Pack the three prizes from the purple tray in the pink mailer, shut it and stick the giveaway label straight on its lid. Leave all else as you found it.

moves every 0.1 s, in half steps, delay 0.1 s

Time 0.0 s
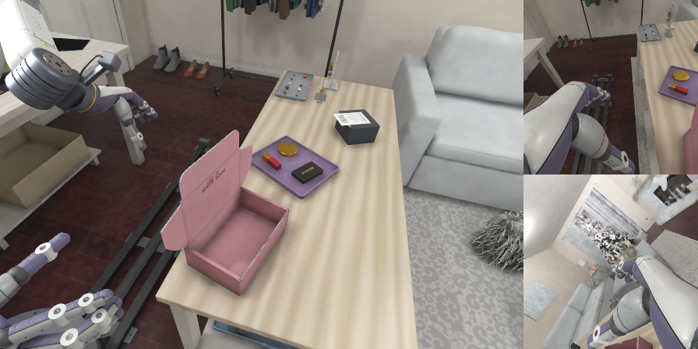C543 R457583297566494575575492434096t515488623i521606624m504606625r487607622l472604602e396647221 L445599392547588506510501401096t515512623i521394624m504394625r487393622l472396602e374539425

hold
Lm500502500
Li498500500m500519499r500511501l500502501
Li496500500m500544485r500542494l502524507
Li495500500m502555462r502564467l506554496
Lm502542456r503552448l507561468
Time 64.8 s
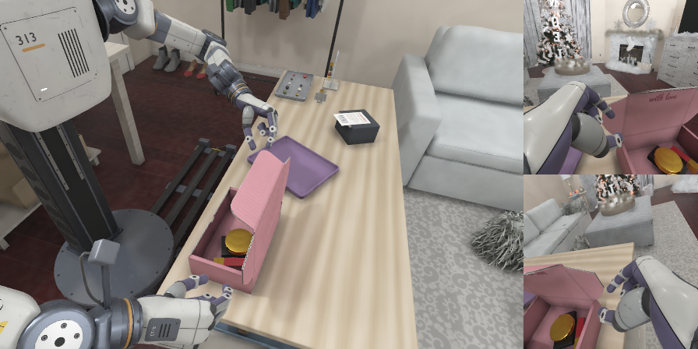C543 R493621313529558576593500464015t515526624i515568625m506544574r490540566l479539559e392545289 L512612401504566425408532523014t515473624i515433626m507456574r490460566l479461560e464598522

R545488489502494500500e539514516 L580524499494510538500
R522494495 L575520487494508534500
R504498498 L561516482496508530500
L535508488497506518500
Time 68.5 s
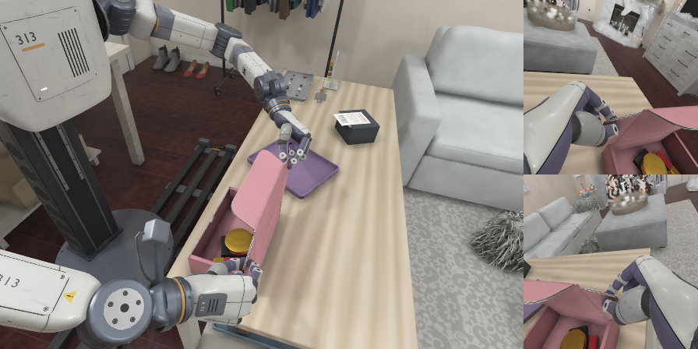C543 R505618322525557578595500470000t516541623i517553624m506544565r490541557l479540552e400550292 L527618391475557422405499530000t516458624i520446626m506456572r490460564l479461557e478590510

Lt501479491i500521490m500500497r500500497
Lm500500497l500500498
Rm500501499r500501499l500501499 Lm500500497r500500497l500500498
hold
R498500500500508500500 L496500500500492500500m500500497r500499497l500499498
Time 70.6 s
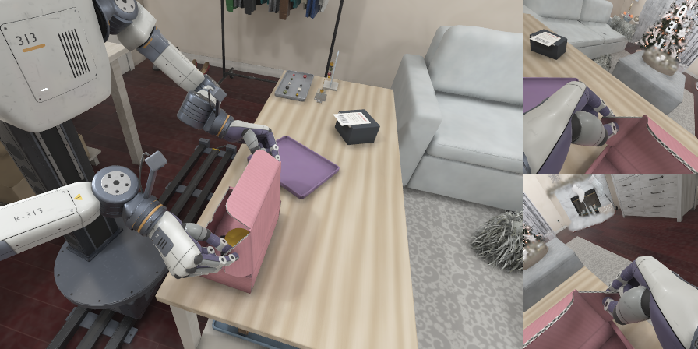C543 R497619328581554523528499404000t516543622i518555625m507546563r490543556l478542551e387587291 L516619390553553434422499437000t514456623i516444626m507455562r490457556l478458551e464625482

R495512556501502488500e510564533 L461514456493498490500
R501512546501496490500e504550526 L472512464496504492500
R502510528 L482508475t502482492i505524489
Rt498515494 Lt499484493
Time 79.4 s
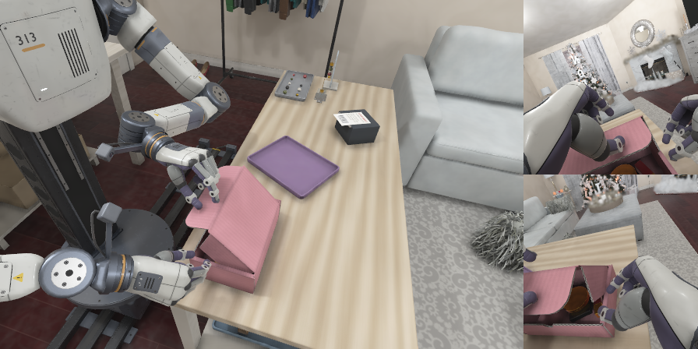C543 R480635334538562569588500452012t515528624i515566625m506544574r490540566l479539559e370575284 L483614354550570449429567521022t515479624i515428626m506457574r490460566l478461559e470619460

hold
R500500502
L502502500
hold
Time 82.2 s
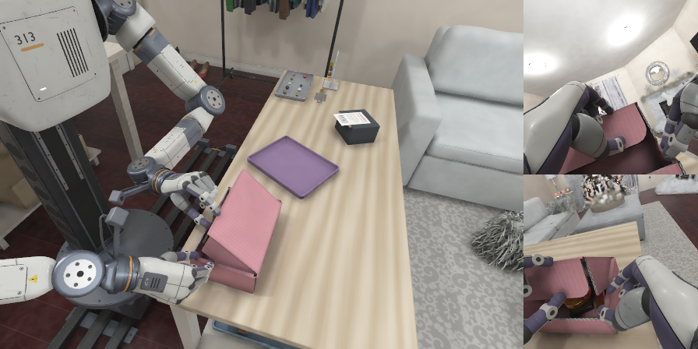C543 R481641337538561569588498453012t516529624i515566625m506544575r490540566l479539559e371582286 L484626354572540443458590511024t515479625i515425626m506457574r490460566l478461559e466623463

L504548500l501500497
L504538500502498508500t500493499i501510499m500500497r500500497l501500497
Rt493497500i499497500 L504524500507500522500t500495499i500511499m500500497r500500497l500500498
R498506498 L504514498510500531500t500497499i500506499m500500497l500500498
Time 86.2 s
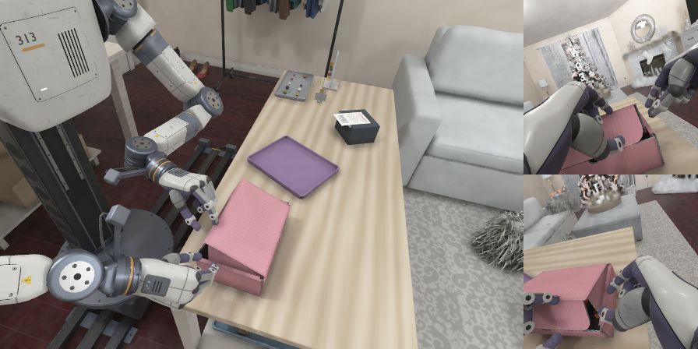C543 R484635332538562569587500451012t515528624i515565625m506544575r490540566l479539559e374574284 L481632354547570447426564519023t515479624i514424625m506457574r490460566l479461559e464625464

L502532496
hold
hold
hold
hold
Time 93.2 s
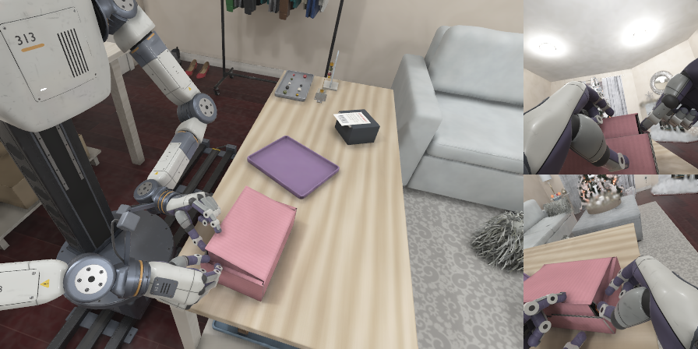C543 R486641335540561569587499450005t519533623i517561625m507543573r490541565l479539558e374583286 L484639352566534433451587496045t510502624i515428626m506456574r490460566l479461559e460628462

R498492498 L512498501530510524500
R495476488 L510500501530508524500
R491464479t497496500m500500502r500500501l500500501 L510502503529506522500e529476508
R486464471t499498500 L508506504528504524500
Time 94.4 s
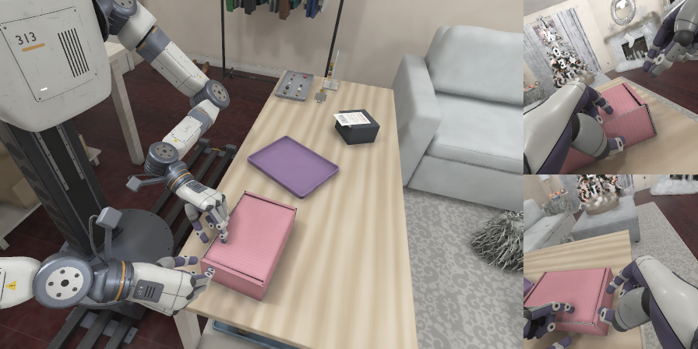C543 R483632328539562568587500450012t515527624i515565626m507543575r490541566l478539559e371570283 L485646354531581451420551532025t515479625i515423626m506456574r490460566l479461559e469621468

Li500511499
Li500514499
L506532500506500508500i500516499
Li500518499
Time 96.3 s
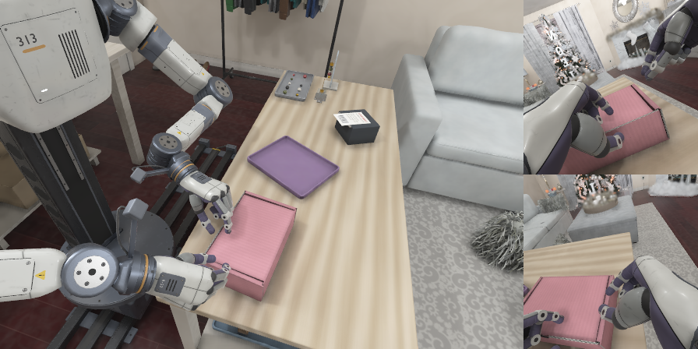C543 R492631330538566565586500449006t515531624i515561626m507543575r490541566l478539559e380569285 L488640360533582453419550531018t516474624i515426625m506457574r490460566l479461559e471619470

R565486516486502505500t500501500i500498500m499500500r500499500l501500500e576464524 L552486599505482490500t500499501i500503501m500500501r500501500e507478578
R565488516486502505500t501506499i501493499m500500499r500500499l500500499 L556496601505482490500i499503500m500500501r500500501l500500501e503478578
R559488513488502505500t501509497i502491497m500500497r500500497l500500497 L554496601507482490500i500506500e499476578
R533494508t500498501i500503501m500500501r500500501l500500501 L552496601505482490500t500494498i500509498m500500499r500499500e494476574
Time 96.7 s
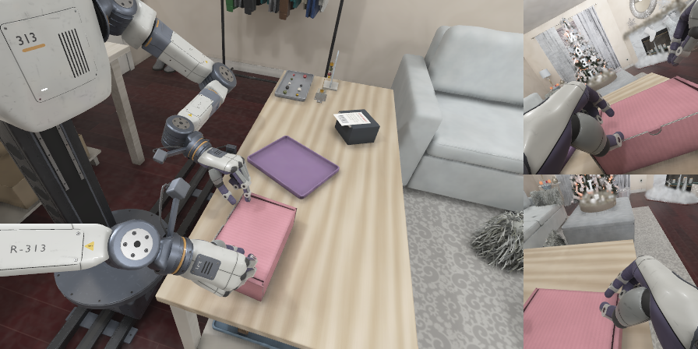C543 R505628333537573558586498449000t515535623i516556625m506543574r490540565l479539559e395562289 L499636380544581461420555523014t515472625i515431626m506457574r490460566l479461560e473614485

Rm500500501 L552494601505480490500t500499500i500501500m500499500e492472575
Rt499494502i498508502r500500502l500500502 L552494597505482490500i500501500e492468571
R500500500 L552494597507482490500m500500501e490466567
L554496601507480490500r500501500e486466567
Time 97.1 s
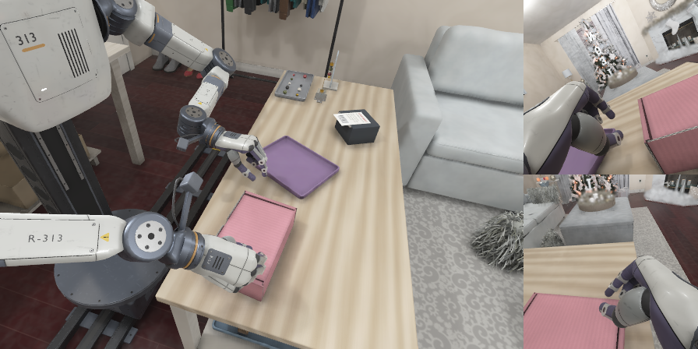C543 R508628334536574556586498448004t515533624i516560626m506543574r490540566l479539560e400559291 L510635401554579470421560515011t515471624i515434625m506456574r490459566l478461560e472608501

L554496601505480490500e486466561
L554496599505482488500e486462559
L554496599507482490500e483462555
L554496601507482490500e481462551
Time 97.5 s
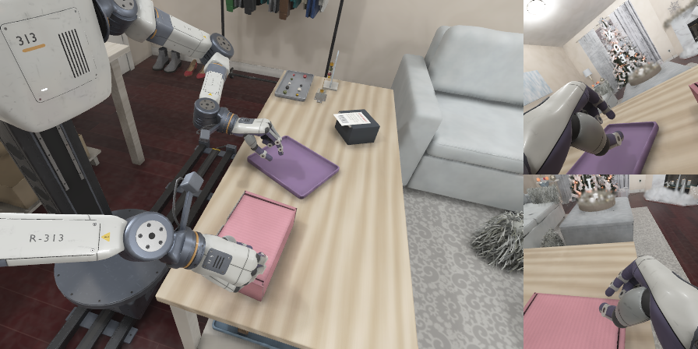C543 R508628334536574556586498448004t515533624i516560625m506543574r490540566l478539559e400560291 L522634422563575482425565508011t515471625i515434625m506457575r490460566l478461560e469601514

L554496599505482490500e483462545
R500500500 L552496599505482490500e482464541
L554496599505480490500e484466535
L554496601505480490500e484468533
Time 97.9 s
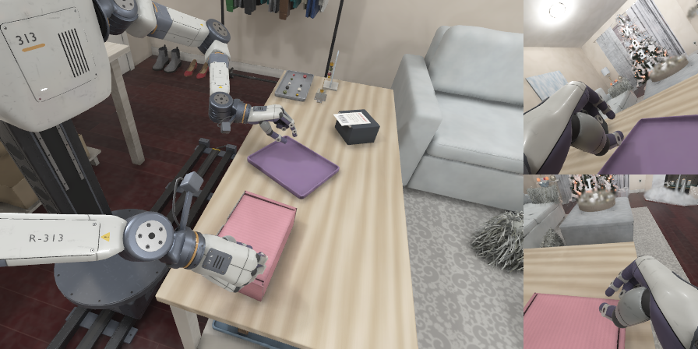C543 R508628334536574557586498448004t515533624i516560625m506543574r490540566l478539559e400559291 L533633443570571493429570501011t515471625i515434625m506457575r490460566l478461560e465593524

L556496597505482488500e488470527
L558500597507482488500
L562506594507480490500
L568516590505480490500
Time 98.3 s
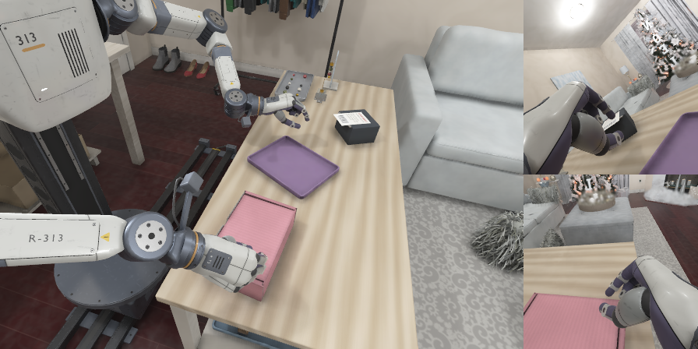C543 R508628334536574557586498448004t515533624i516560625m506543574r490540566l478539559e400559291 L545632464576565506435576495011t515471625i515434625m506457575r490460566l478461560e463587530

L575526580505482490500
L582542561505482490500
L577548541505484490500
L545534519504490494500
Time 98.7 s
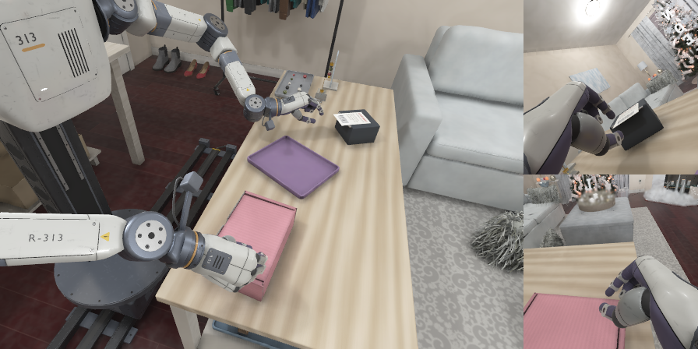C543 R508628334536574556586497448004t515533624i516560625m506543574r490540566l478539559e400559291 L561638479579559518442581490011t515471625i515434625m506457575r490460566l478461560e463590528

hold
hold
hold
hold
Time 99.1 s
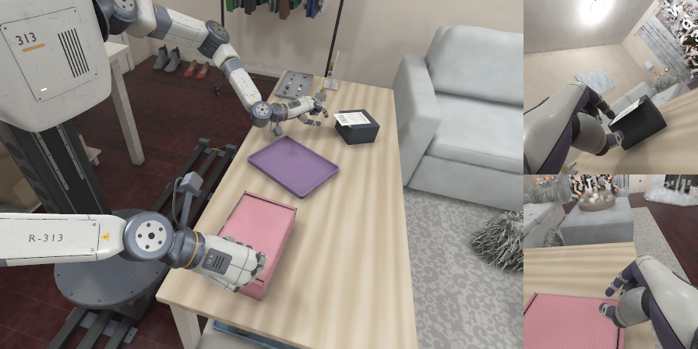C543 R508628334536574556586497448004t515533624i516560625m506543574r490540566l478539559e400559291 L564641481579557521444582489011t515471625i515434625m506457575r490460566l478461560e465594524

L502502498
hold
R496498500
R494498500
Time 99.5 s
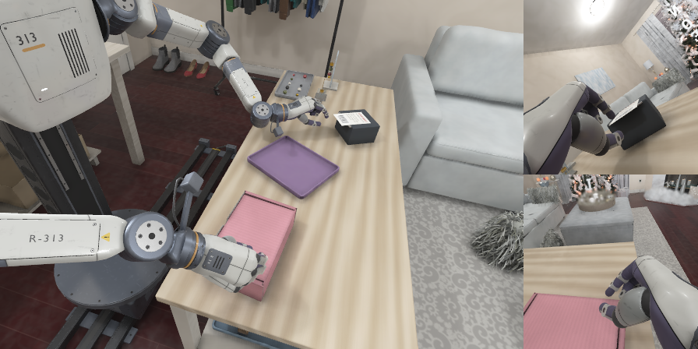C543 R508628334536574557586498448004t515533624i516560625m506543574r490540566l478539559e400559291 L565641481579557521444582489011t515471625i515434625m506457575r490460566l478461560e465594524

hold
hold
L502500500
L516504505498498498500e510500491
L533506508498498494500
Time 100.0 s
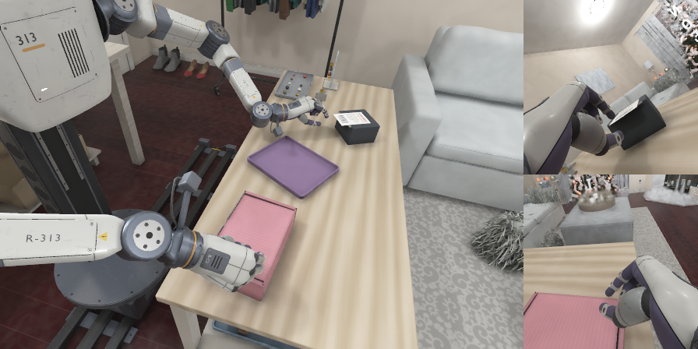C543 R507627334536574556586498448004t515533624i516560625m506543574r490540566l478539559e399559291 L565641481579557521444582489011t515471625i515434625m506457575r490460566l478461560e465594524

L543506511498498494500
L545506511498500494500
L545502511
L543502511t500496500i500504500
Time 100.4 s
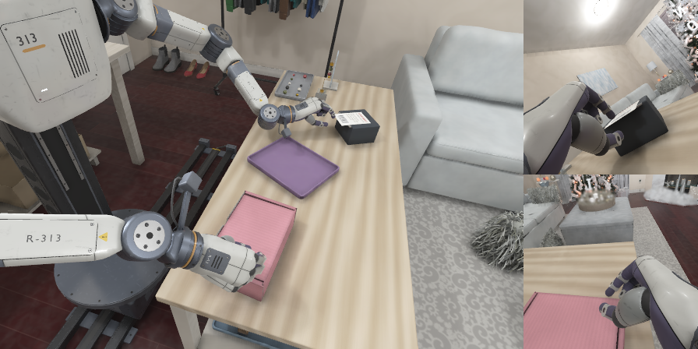C543 R507628334536574556586498448004t515533624i516560625m506543574r490540566l478539559e399559291 L573642483581555521447584487011t515471625i515434625m506457575r490460566l478461560e468596520

L537500510t500495499i500504499m500500499l501500499
L528500506t500497500i500504500l501500500
L516498503t500495499i500504499l500500499
Lt499500500i500500501l500501500
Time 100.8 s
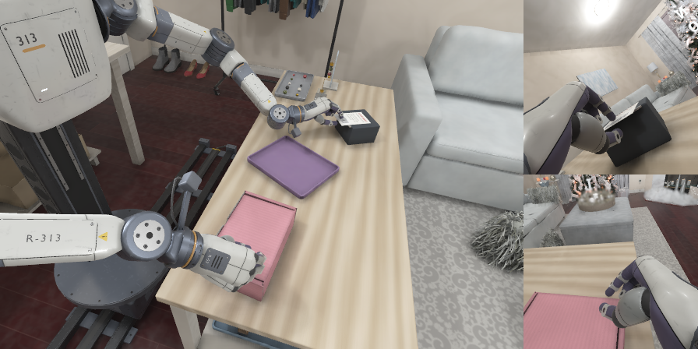C543 R507628334536574556586498448004t515533624i516560625m506543574r490540566l478539559e399559291 L580642485581554520447584487005t515467624i516438625m506457574r490460566l479461559e470598516

Lm500500501l500501500
Lt499497501i500503501l500500501
Lt500496500i500506500
Lt501495500i501507500
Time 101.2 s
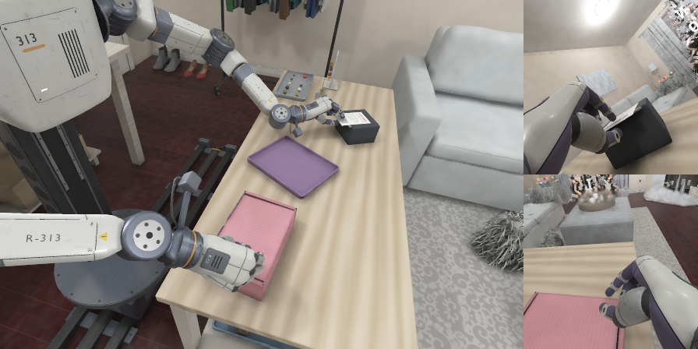C543 R507627334536574557586498448004t515533624i516560625m506543574r490540566l478539559e399559291 L581642485581554520447584487004t515466624i516439626m506457574r490460566l479462560e470598516

Lt500494500i501507500
Li500503500
Lt500499500i500504499
Lt501494498i502509497m500500499r500499499l500500499
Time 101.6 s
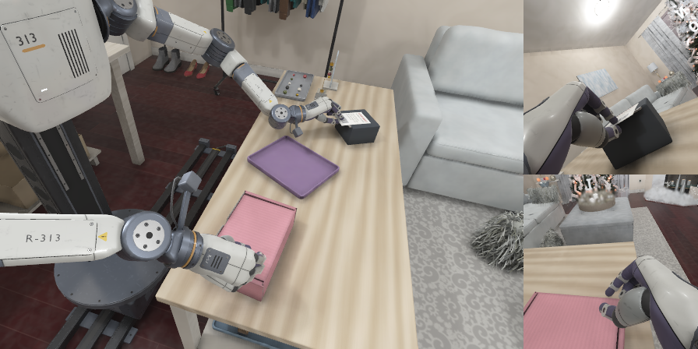C543 R507627334536574557586498448004t515533624i516560625m506543574r490540566l478539559e399559291 L581642485582554520447584487000t515462625i516444627m506457575r490460566l479461560e470598516

Lt502489495i503515494m500500497r500500497l501500497
Lt502485494i503517493
Lm500500497r500500497l501499497
L500496498t501488496m500500497r500500497l501500497
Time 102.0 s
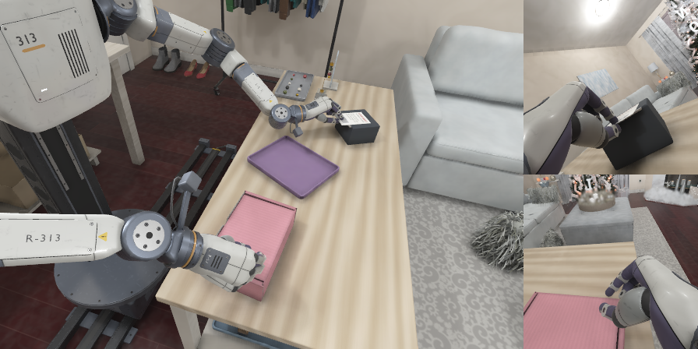C543 R507627334536574557586498448004t515533624i516560625m506543574r490540566l478539559e399559291 L581642485582554521448584487000t516460624i517446626m506457572r490460564l479461558e470597516

L500480498t501489496m500500497r500500497
L498460498m500500497r500500497l500500498
L492446498m500500497r500500497l500500498
R498498500 L486436497
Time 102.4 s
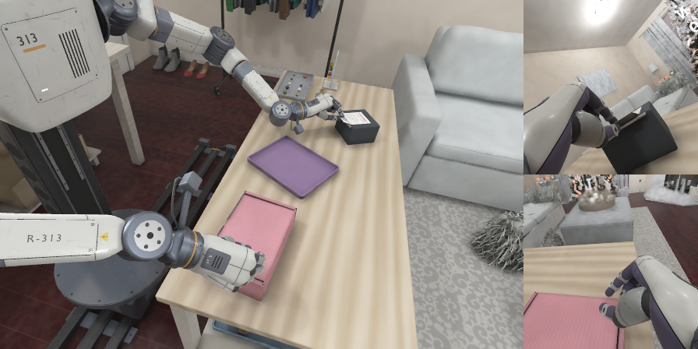C543 R508628334536574556586498448004t515533624i516560625m506543574r490540566l478539559e399559291 L581638485581554521447584487000t515459624i516448625m506456569r490460560l479461555e470596517

L486436497i502513495m500500497r500499498l500499498e496464526
L484440495
L478446493m500500497
L471448492m500499498r499499499l500499499
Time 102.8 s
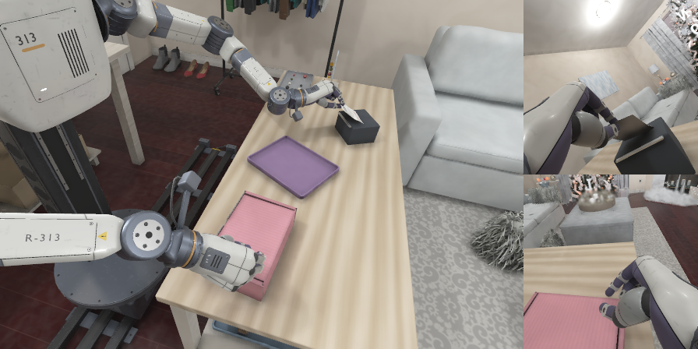C543 R507627334536574557586498448004t515533624i516560625m506543574r490540566l478539559e399559291 L578625484581554520447584487000t515459624i517448625m507456565r491460558l479460553e469589523

L469448492
L476458493
Lm500499499r500499499l500499499
L498496500
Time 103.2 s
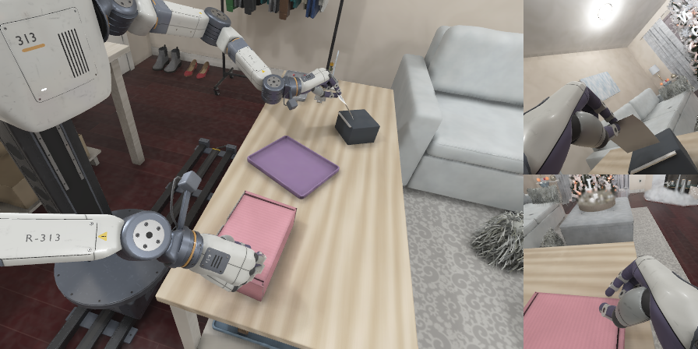C543 R507627334536574557586498448004t515533624i516560625m506543574r490540566l478539559e399559291 L572615483581554520447584487000t515459624i517449625m507455563r490459557l478459552e466584528

hold
hold
hold
hold
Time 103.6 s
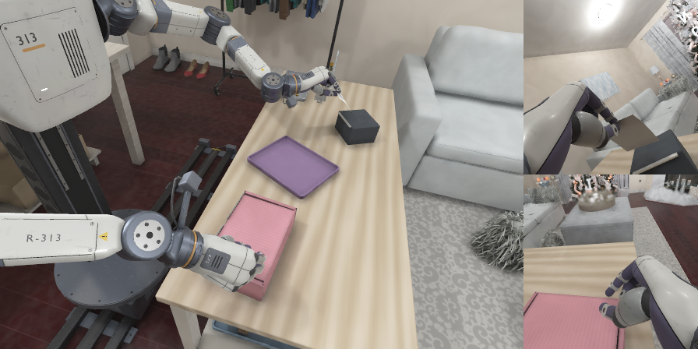C543 R507627334536574557586498448004t515533624i516560625m506543574r490540566l478539559e399559291 L572615482581554520447584487000t515459624i517449625m506455563r490458556l478458551e466584528

L476500463498504500500
L452500427498510500500
L438498406498512500500e507512488
L438498406498512500500t502488495i502512495r500499500e511514483
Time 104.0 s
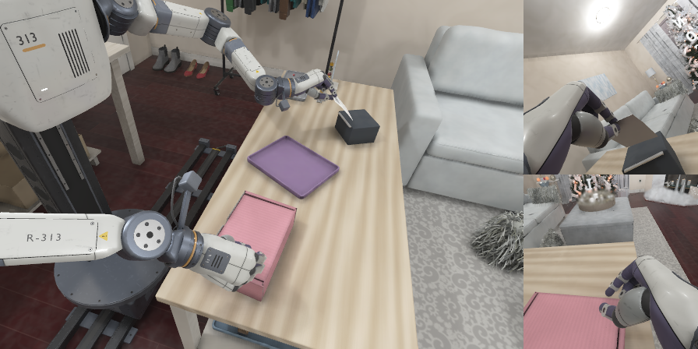C543 R507627334536574557586498448004t515533624i516560625m506543574r490540566l478539559e399559291 L566614473582554516447584489000t515459624i517449625m506455563r490458556l478458551e466585528

L440498407496512500500e511518481
L440498407498514500500e511524477
L440496407498514500500e512528471
L440498407498512500500e514530467
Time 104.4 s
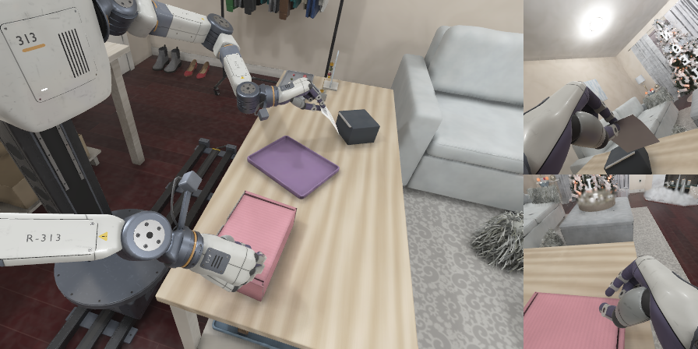C543 R507627334536574557586498448004t515533624i516560625m506543574r490540566l478539559e399559291 L553614454583555508446584492000t515459623i517449625m507455563r490457556l478458551e468588524

L438498408496512500500e516532461
L440498407496512498500e515536457
L440498407498514498500e515536453
L440498409498514500500e515536449
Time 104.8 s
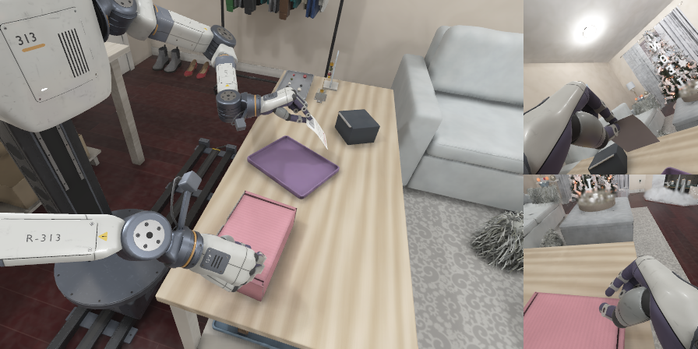C543 R507627334536574556586498448004t515533624i516560625m506543574r490540566l478539559e399559291 L541613434584554500446584495000t515459623i517449625m507455563r490457556l478458551e471595516

L440498409498512500500e515536443
L440498407498512500500e514538437
L442500405498512500500e512538431
L444502405498514500500e510536429
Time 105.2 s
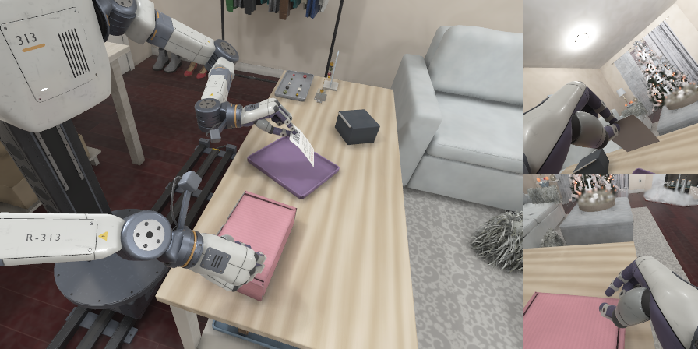C543 R507627334536574556586498448004t515533624i516560625m506543574r490540566l478539559e399559291 L530613418584554493445584498000t515459623i517449625m507455563r490457556l478458551e474602504

L446502405496514500500e508534425
L448504403496514500500e503534422
L452506403498512500500e501530418
L454508403498512498500e499526416
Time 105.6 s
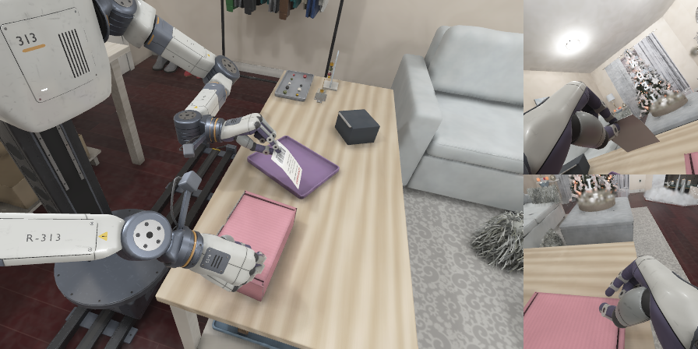C543 R507627334536574556586498448004t515533624i516560625m506543574r490540566l478539559e399559291 L519613398582554484445584501000t515459623i517449625m507455563r490457556l478458551e476610489

L456510400498512498500e495522416
L460510400498512500500e491520418
L464510406498512500500e489516424
L469512416496512500500e490512432
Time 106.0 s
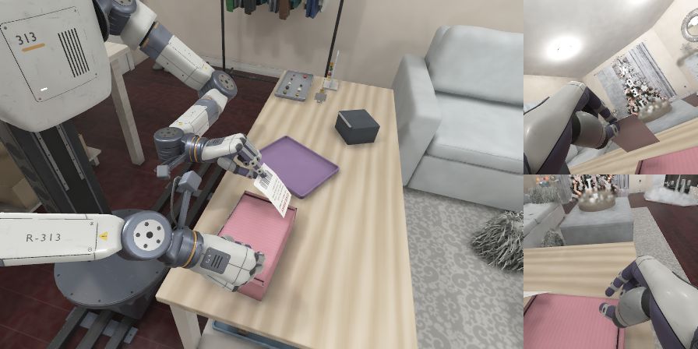C543 R507627334536574556586498448004t515533624i516560625m506543574r490540566l478539559e399559291 L509615375581553476446584505000t515459623i517449625m507455563r490457556l478458551e475615471

L474510427496510500500e491508442
L479508443498508500500e491504454
L488504467
hold
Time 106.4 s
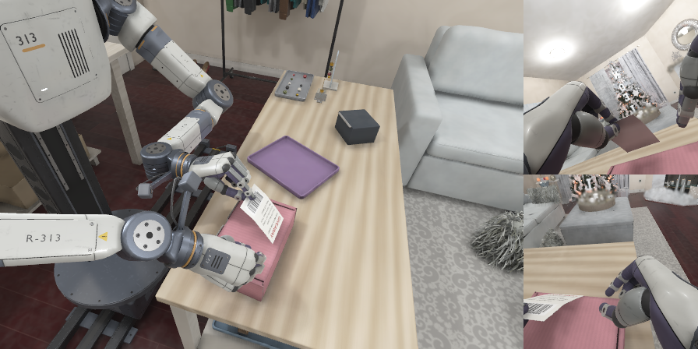C543 R507627334536574557586498448004t515533624i516560625m506543574r490540566l478539559e399559291 L504617361579553470447584507000t515459623i517449625m507455563r490457556l478458551e473617459

L500500500
hold
hold
hold
L502516500500502500500
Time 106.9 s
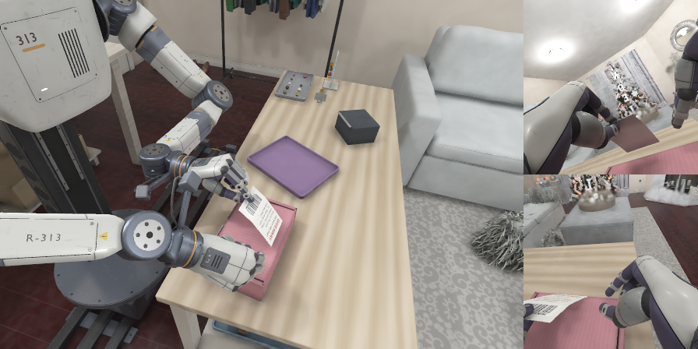C543 R507627334536574557586498448004t515533624i516560625m506543574r490540566l478539559e399559291 L503617360579553469447584507000t515459623i517449625m507455563r490457556l478458551e472617458

L502532502
L500536504500502500500
L494532504
L488528505
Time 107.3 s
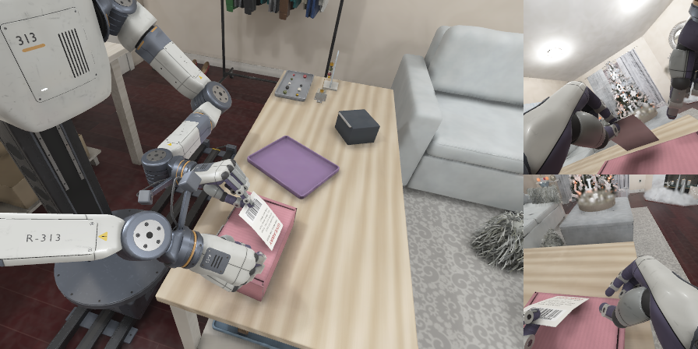C543 R507627334536574557586498448004t515533624i516560625m506543574r490540566l478539559e399559291 L504622360579553468447584508000t515459623i517449625m507455563r490457556l478458551e471618459

L482526505
L480526507
L480528507e492508504
L484530507
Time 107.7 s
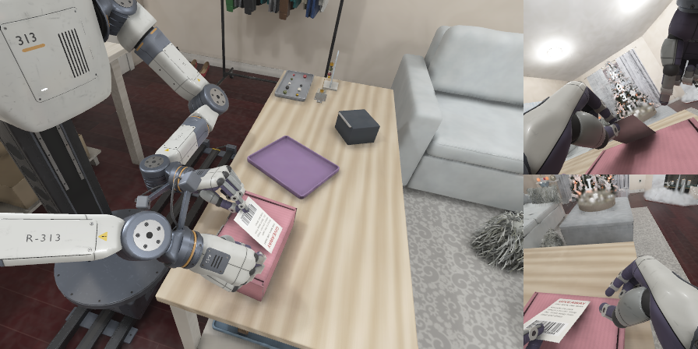C543 R507627334536574557586498448004t515533624i516560625m506543574r490540566l478539559e399559291 L500628361579553468447584508000t515459623i517449625m507455563r490457556l478458551e469621460

L488530507
L490530505
L492524502
L494516500
